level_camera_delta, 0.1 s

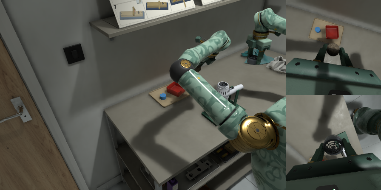R 536 524 957, 1 100 2, 27 1 -96, 55. L 251 545 973, -31 82 47, 83 0 55, 40. Base. Camera 802, -5 59 80, 100 8 0

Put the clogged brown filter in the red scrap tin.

R500500500500500500490 L472525536501507501499 B500500500
